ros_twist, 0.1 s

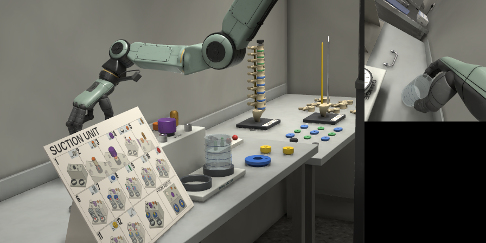R 703 9 147, 3 -1 -100, 59 81 0, 73, tips 20 10 149, 31 103 150, 8 102 150, -13 48 73. Base. Camera -186 1564 568, 35 -91 -22, -93 -35 -4

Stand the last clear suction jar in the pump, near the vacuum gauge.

twist: {linear: {x: -0.051, y: 0.017, z: 0.217}, angular: {x: -0.05, y: -0.16, z: 0.08}}
gripper: {position: 0.058}
thumb: {thumb_x: 0.000, thumb_y: 0.000, thumb_z: 0.000}
index: {index_x: 0.000, index_y: 0.000, index_z: 0.000}
middle: {middle_x: 0.000, middle_y: 0.000, middle_z: 0.000}
ring: {ring_x: 0.000, ring_y: 0.007, ring_z: -0.015}
cmd_vel: {linear: {x: 0.000, y: 0.000}, angular: {z: 0.00}}
